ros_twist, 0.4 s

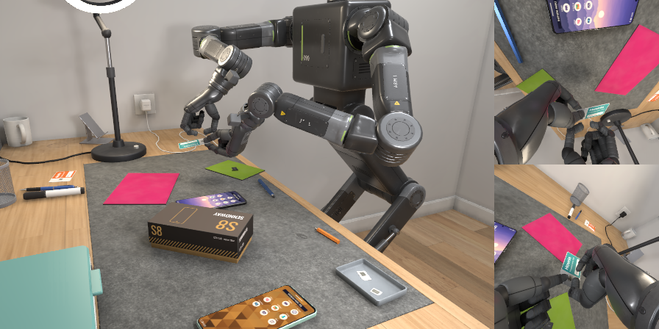R 470 48 115, -4 -1 -100, 96 -27 -3, 6, tips 17 32 106, 18 62 108, 6 44 74, -10 40 66, -22 40 59. L 456 75 103, 51 -85 -14, 17 -6 98, 0, tips 18 -41 124, 18 -51 125, 6 -45 63, -10 -43 56, -22 -41 51. Camera 765 1015 377, -39 -86 -32, -91 41 1

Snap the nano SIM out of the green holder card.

right_twist: {linear: {x: -0.012, y: 0.002, z: -0.029}, angular: {x: 0.03, y: 0.13, z: 0.02}}
right_gripper: {position: 0.006}
right_thumb: {thumb_x: 0.000, thumb_y: 0.000, thumb_z: 0.000}
right_index: {index_x: 0.000, index_y: 0.000, index_z: 0.000}
right_middle: {middle_x: 0.000, middle_y: 0.000, middle_z: 0.000}
right_ring: {ring_x: 0.000, ring_y: 0.000, ring_z: 0.000}
right_little: {little_x: 0.000, little_y: 0.000, little_z: 0.000}
left_twist: {linear: {x: 0.000, y: 0.000, z: 0.000}, angular: {x: 0.00, y: 0.00, z: 0.00}}
left_gripper: {position: 0.001}
left_thumb: {thumb_x: 0.000, thumb_y: 0.000, thumb_z: 0.000}
left_index: {index_x: 0.000, index_y: 0.000, index_z: 0.000}
left_middle: {middle_x: 0.000, middle_y: 0.000, middle_z: 0.000}
left_ring: {ring_x: 0.000, ring_y: 0.000, ring_z: 0.000}
left_little: {little_x: 0.000, little_y: 0.000, little_z: 0.000}
